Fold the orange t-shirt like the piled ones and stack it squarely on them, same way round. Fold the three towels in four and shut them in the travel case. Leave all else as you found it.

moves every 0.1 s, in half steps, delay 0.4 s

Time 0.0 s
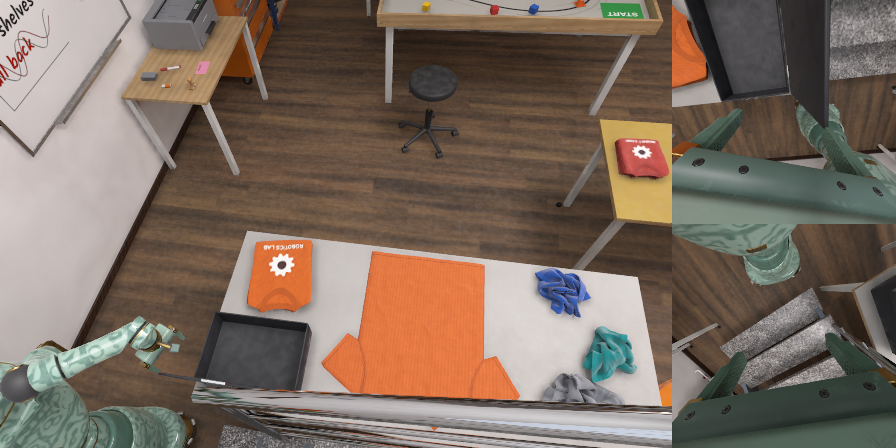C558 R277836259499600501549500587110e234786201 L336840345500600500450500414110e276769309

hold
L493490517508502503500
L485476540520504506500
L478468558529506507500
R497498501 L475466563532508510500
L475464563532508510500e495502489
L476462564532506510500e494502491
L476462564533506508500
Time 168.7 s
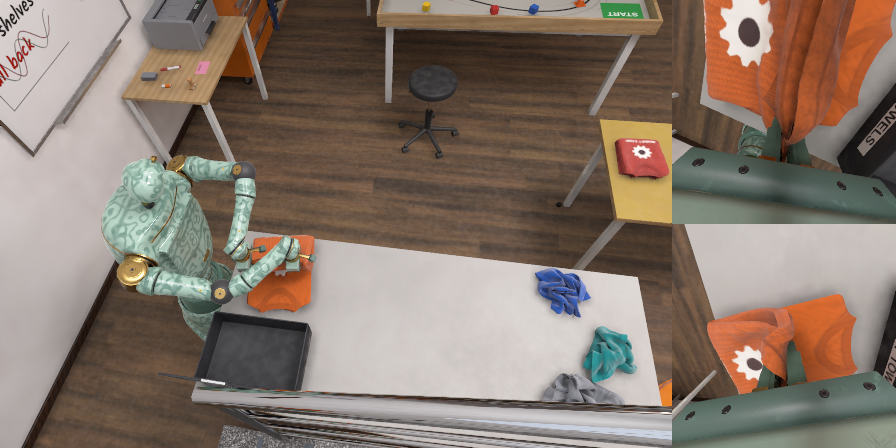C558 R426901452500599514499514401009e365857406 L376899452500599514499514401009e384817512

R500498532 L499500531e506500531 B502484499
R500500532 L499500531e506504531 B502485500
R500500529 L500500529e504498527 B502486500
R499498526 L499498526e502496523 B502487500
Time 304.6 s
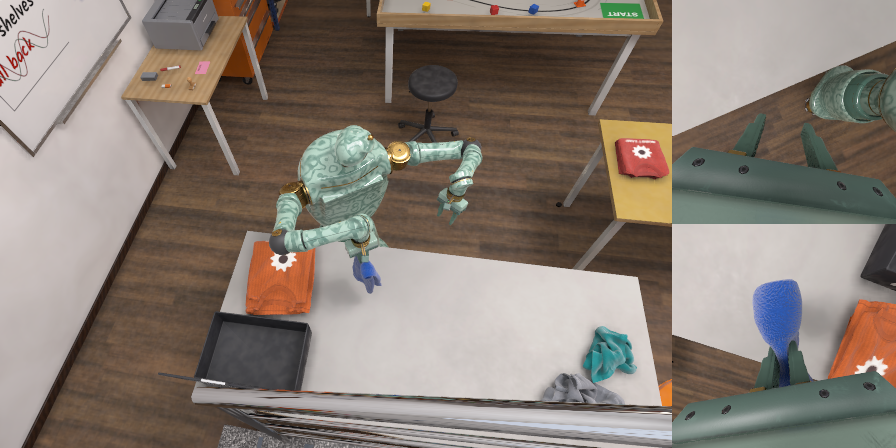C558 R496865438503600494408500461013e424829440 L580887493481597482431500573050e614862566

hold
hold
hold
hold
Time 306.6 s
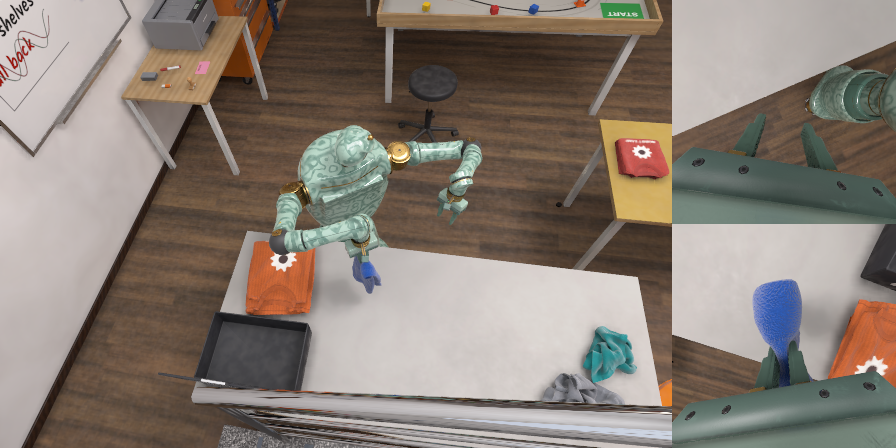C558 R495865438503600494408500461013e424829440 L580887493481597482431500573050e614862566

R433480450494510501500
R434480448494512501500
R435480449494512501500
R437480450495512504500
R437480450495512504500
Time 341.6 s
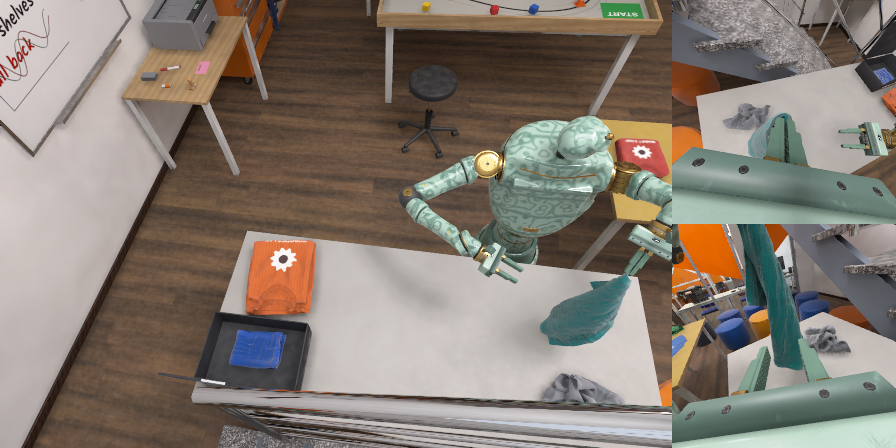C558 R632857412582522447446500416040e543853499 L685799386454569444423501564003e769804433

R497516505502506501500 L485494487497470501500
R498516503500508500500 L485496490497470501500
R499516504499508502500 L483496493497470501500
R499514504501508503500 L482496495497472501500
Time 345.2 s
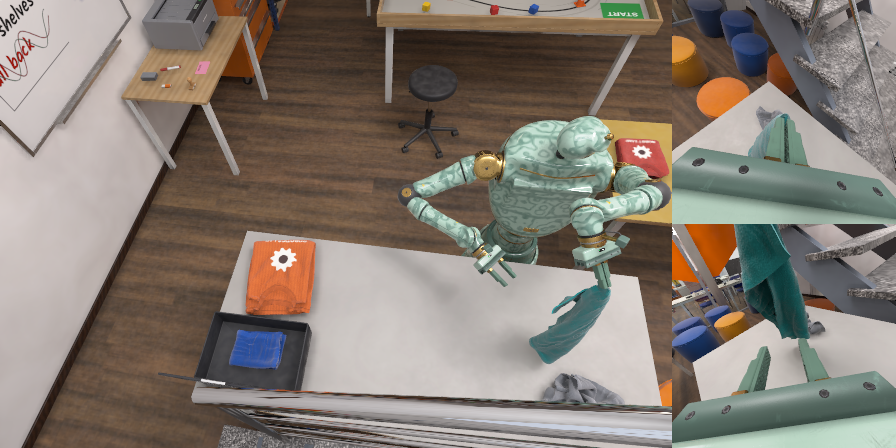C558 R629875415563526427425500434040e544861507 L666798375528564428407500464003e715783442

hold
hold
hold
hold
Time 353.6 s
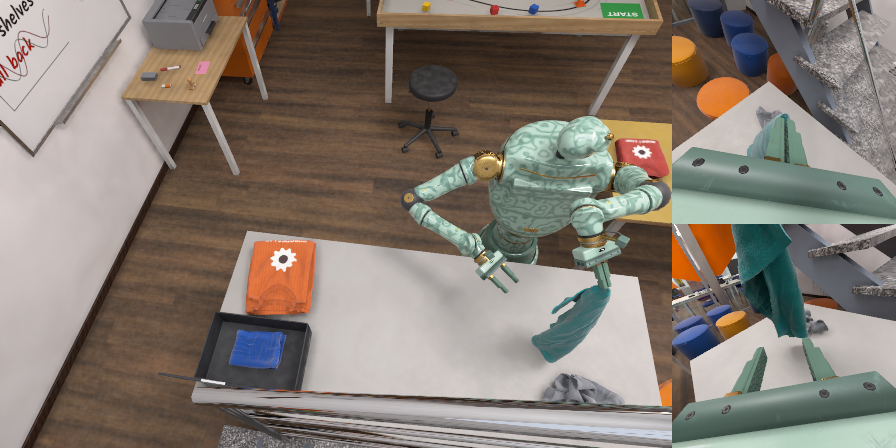C558 R632882411565525428426500433050e547866504 L666798375528564429407500464003e715783442

R523550472498494499500
R521546476498496499500
R513528485
R505510496
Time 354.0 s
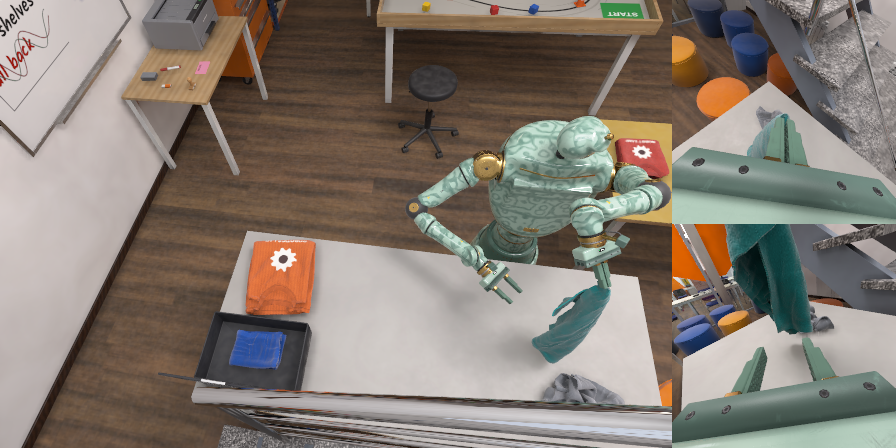C558 R637893406568523430428500430050e552873498 L666798375528564428407500464003e715783442

R499500502500498500500
hold
R500498500500500500500
hold
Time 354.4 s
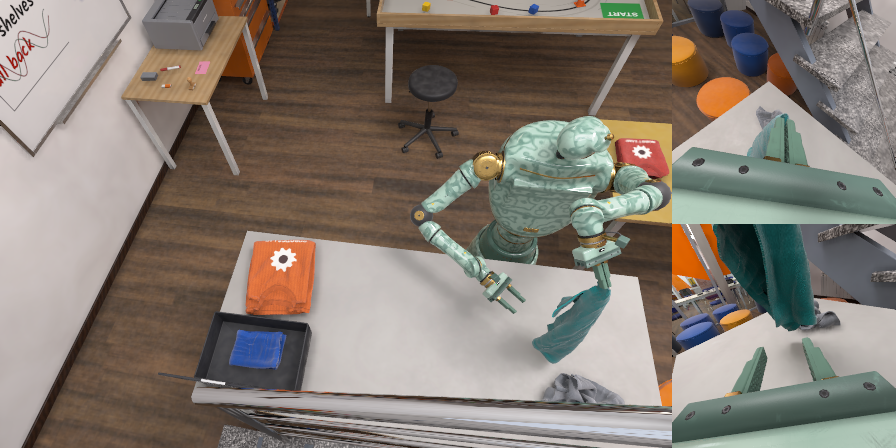C558 R642902401570521432430499429050e556876492 L666798375528564429407500464003e715783442

hold
hold
hold
hold
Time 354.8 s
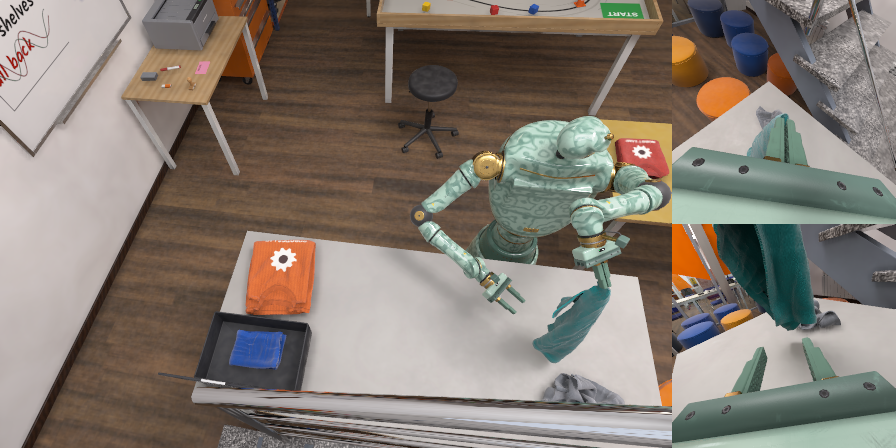C558 R641902401570521432430500428050e556875491 L666798375528564428407500464003e715783442

hold
hold
hold
hold
hold
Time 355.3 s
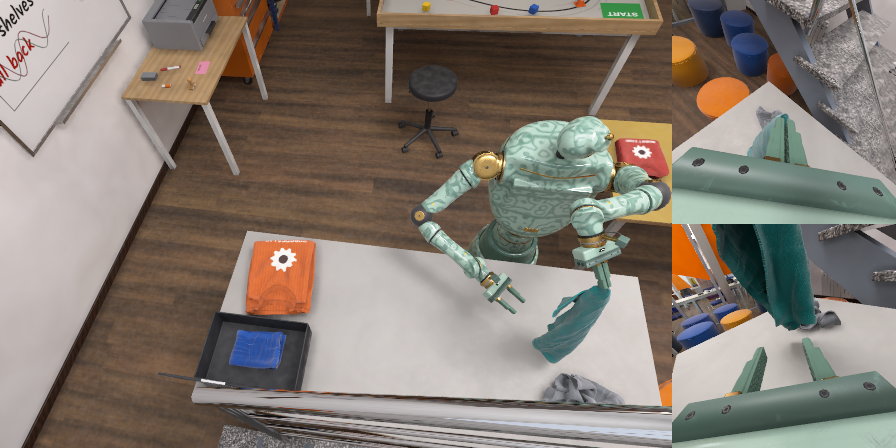C558 R642902401570521432430500428050e556875491 L666798375528564429407500464003e715783442

hold
hold
hold
hold
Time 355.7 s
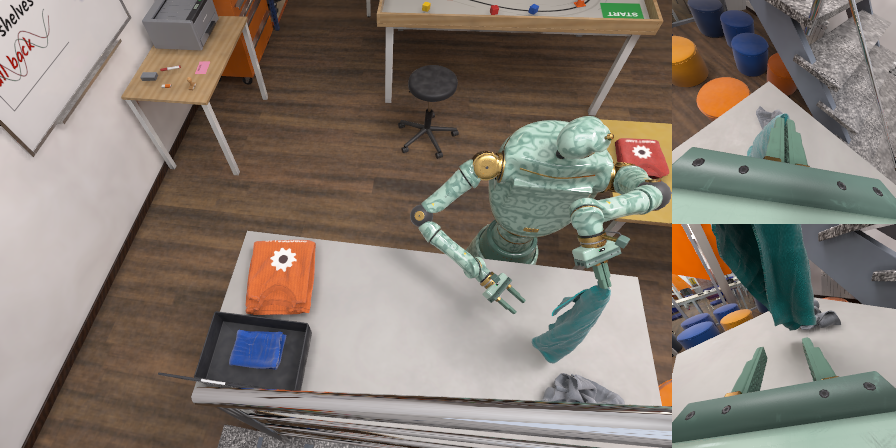C558 R642902401570521432430500428050e556875491 L666798375528564429407500464003e715783442

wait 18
Re504510505
hold
Re509518511
Re513526516
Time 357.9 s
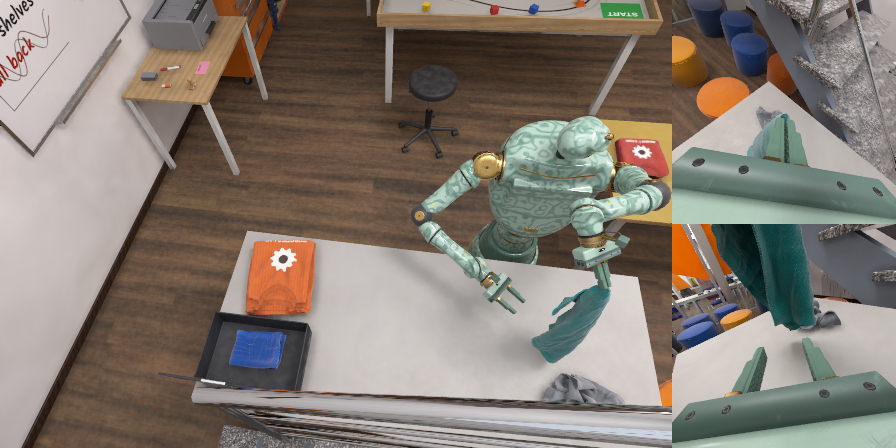C558 R642902401570521432430500428050e556875491 L666798375528564428407500464003e715783442

Re517534521
Re520540523
R502502501498500499500e528546526
R508512498492506494500 L500498500499496504500
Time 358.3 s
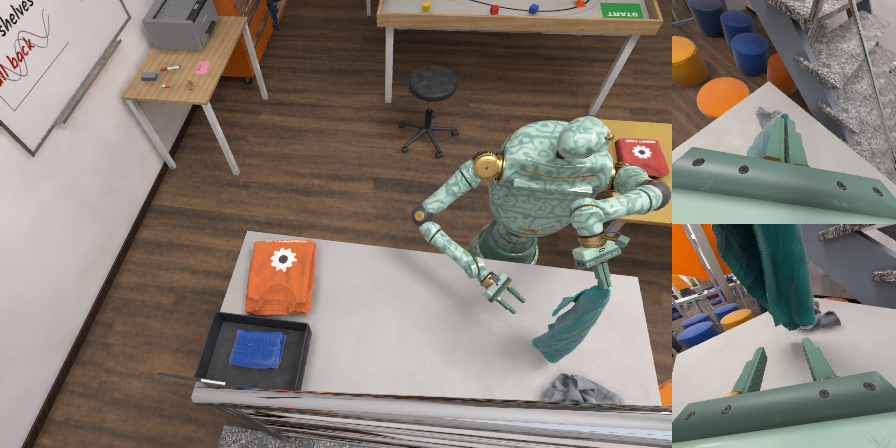C558 R642902401570521432430500428050e557877492 L666798375528564428407500464003e715783442

R518520495486510488500 L501498498497492508500
R522526493483514486500e506498480 L502498497496492509500
R518528491483516486500 L502498497496492509500
R514530490483516486500 L502498497496492509500
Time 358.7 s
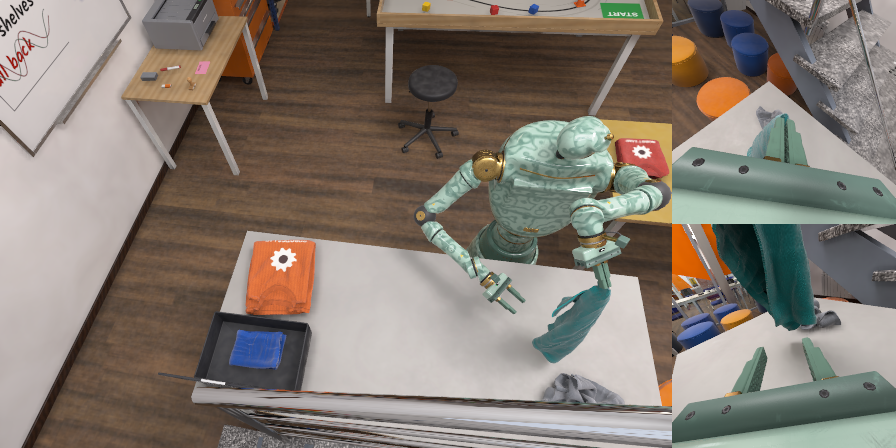C558 R642902401570521432430500428050e561885497 L666798375528564429407500464003e715783442

R521526495482512483500 L499498497495490511500
R521526495481514485500 L499498497495490511500
R522524493485516487500 L502498497496492509500
R526512491493520493500 L502498497494492508500
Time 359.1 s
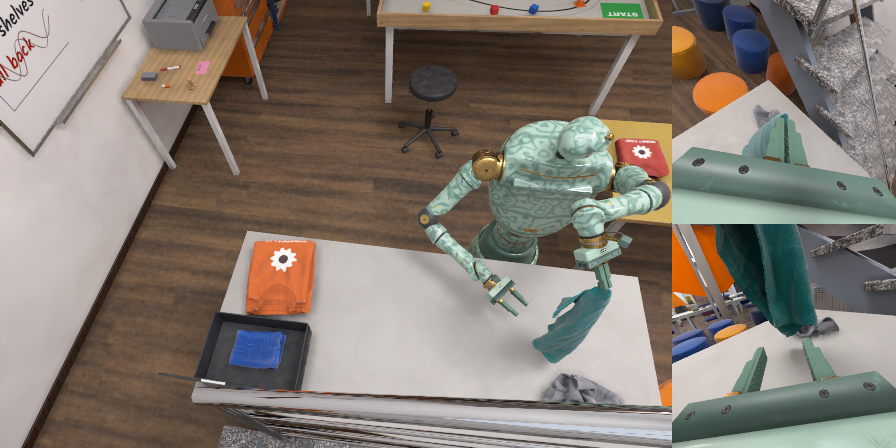C558 R645908399564507424424499435050e564887495 L666797374528565429409494459003e715783442

R531498487501524498500 L502498497496490509500
R532490488506528502500 L499498497496490509500
R529488488507528504500e584552540 L499498497496492509500
R531488487507528504500e579538522 L502498497496492509500
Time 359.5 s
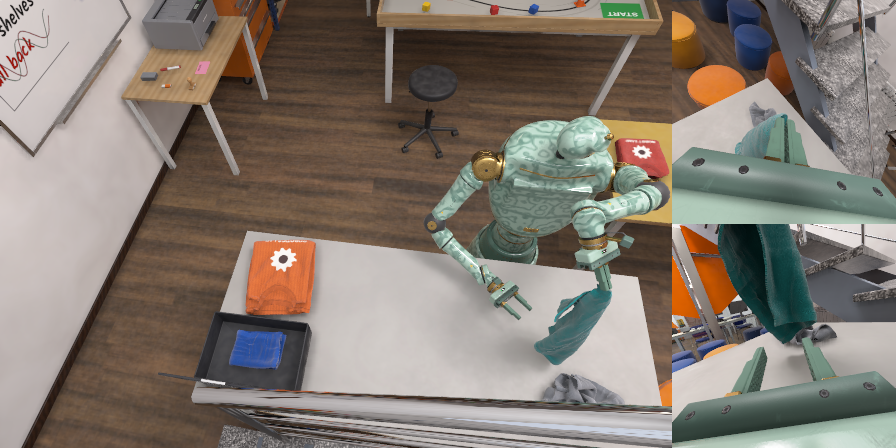C558 R649913397556490418417499444050e573893493 L666797374527565429412486454003e715783442

R532490485508528503500 L502498497496492509500
R533492486508528503500 L501498496495492511500
R529490488509526504500 L499498497493492510500
R524490490511524502500 L501498498496490509500
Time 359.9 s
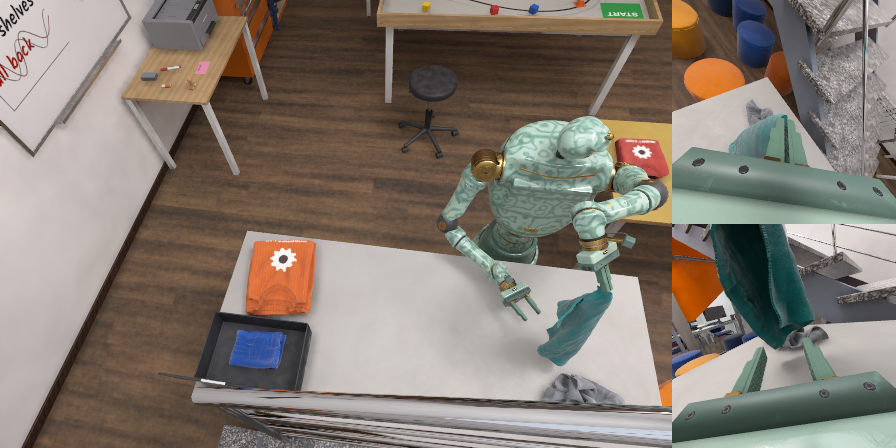C558 R656912394540493409408500460050e588905500 L666797373528564429417479449003e714783442

R514490490513520502500 L501498498496490509500
R511492491513518502500 L501498496496492509500
R511492491513516502500 L499498497496492509500
R511492491514516500500 L501498498
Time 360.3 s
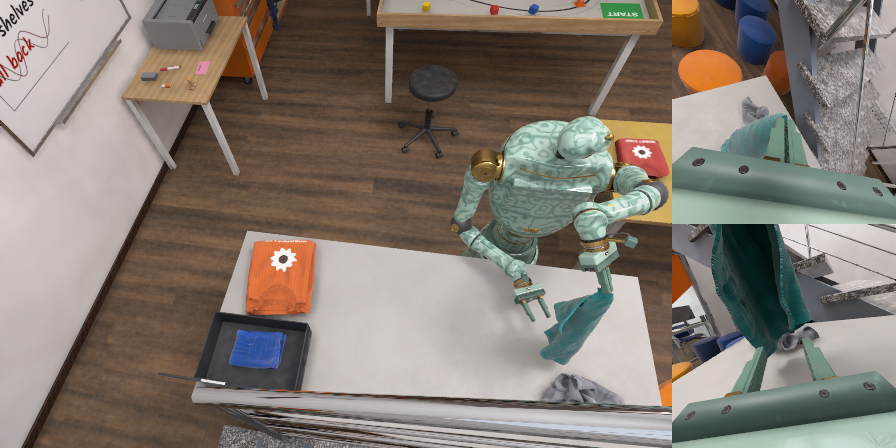C558 R663911391521499402402500479050e603909500 L666797371527564428422472445003e714783442

R511490491514516500500
R511492491514518500500
R511492491513516502500e544490484
R506494494509510501500e523492487
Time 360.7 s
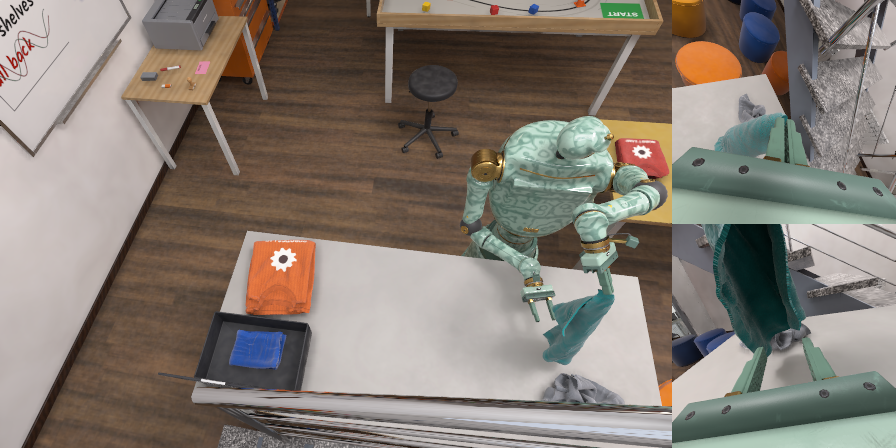C558 R665909389508509401400500492050e613910498 L666797371527564429428465441003e713783442

hold
hold
hold
hold
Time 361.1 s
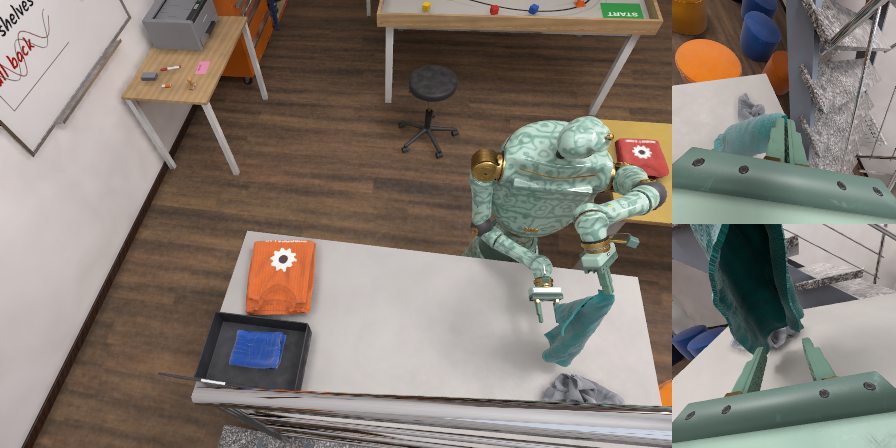C558 R668908387496520402400500504050e624908495 L667797370528564429428464440003e713783442

hold
hold
hold
hold
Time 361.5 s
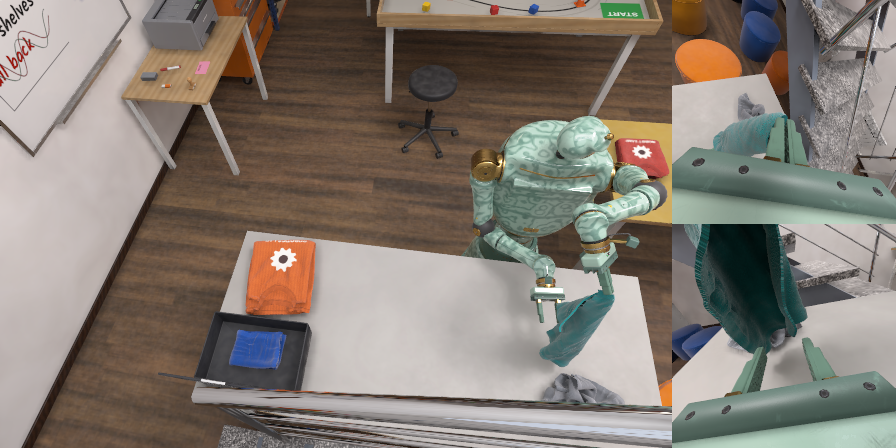C558 R668907387495521402400500505050e625908495 L666797370527564429428465440003e713783442

hold
hold
hold
hold
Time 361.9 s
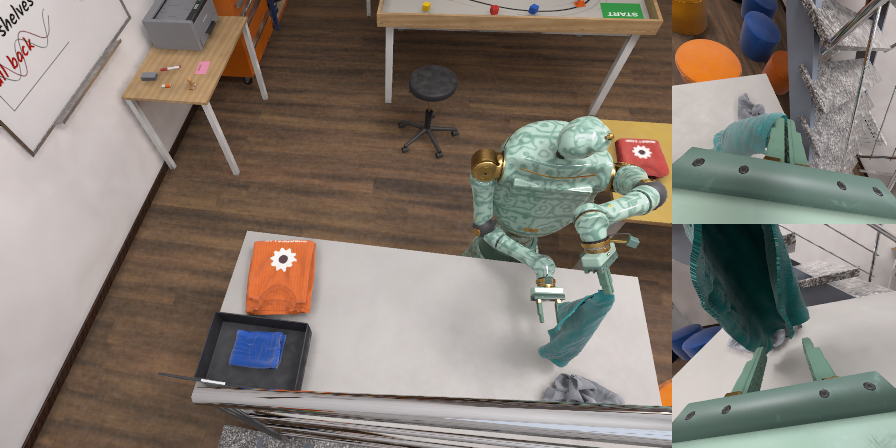C558 R668907387495521402400500505050e625908495 L666797370527564429428465440003e713783442

hold
hold
hold
hold
